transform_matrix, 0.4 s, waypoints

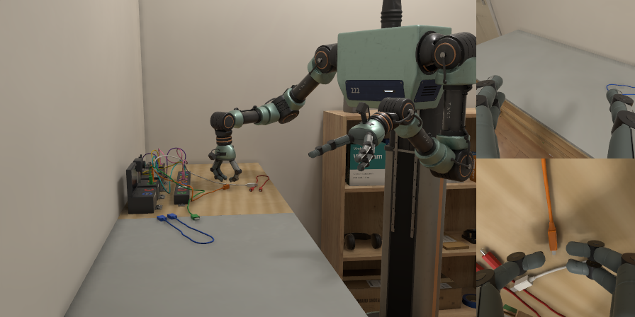R 369 -483 828, -9 -3 -100, 29 -96 0, 23, tips 0 -20 129, 12 20 130, -12 20 130. L 531 235 1035, 91 0 -41, 0 -100 0, 126, tips 0 75 145, 12 -74 147, -12 -74 147. Base. Camera 1351 1014 1228, -56 -81 -17, -82 57 -1
right matrix: 0.953 0.288 -0.090 0.369 0.287 -0.958 -0.026 -0.483 -0.094 -0.001 -0.996 0.828; gripper: 0.023; thumb: 0.000 -0.020 0.129; index: 0.012 0.020 0.130; middle: -0.012 0.020 0.130
left matrix: 0.413 0.001 0.911 0.531 0.002 -1.000 0.001 0.235 0.911 0.001 -0.413 1.035; gripper: 0.126; thumb: 0.000 0.075 0.145; index: 0.012 -0.074 0.147; middle: -0.012 -0.074 0.147
base: 0.000 0.000 0.000

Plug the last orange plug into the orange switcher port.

right matrix: 0.935 0.300 -0.187 0.383 0.295 -0.954 -0.054 -0.475 -0.195 -0.004 -0.981 0.805; gripper: 0.009; thumb: 0.000 -0.014 0.127; index: 0.012 0.015 0.128; middle: -0.012 0.015 0.128
left matrix: 0.414 0.001 0.910 0.533 0.002 -1.000 0.001 0.235 0.910 0.001 -0.414 1.035
base: 0.000 0.000 0.001
